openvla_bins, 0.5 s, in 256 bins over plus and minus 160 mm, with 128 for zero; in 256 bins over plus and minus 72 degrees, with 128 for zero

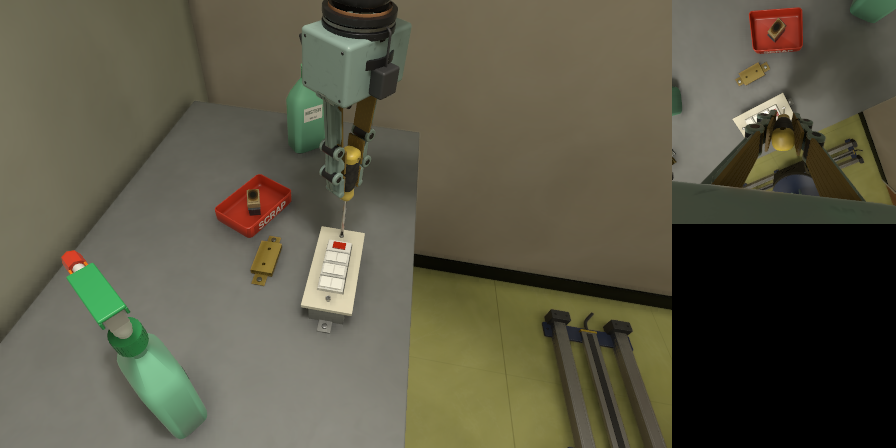R 15 -79 654, -5 68 73, 70 -50 51, 31. Base. Camera 631, 5 -67 -74

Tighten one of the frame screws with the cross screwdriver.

130 128 129 125 176 181 0 128 128 128
